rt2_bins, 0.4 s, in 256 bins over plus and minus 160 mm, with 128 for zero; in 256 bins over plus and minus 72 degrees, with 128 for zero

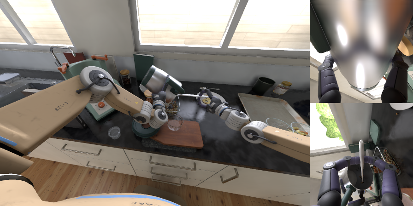R 642 -118 160, 79 59 -14, -21 4 -98, 2, tips 0 -9 127, 0 10 132. L 604 115 219, 98 17 8, -3 56 -83, 126, tips 0 79 143, 0 -72 147. Base. Head 14 43. Camera 101 19 560, 70 18 -69, 25 -97 0

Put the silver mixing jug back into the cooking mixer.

0 120 190 143 140 131 128 255 128 128 128 128 128 128 128 129 128 128 128 128 13 128 128 128 128 128 128 128 128 128 128 128
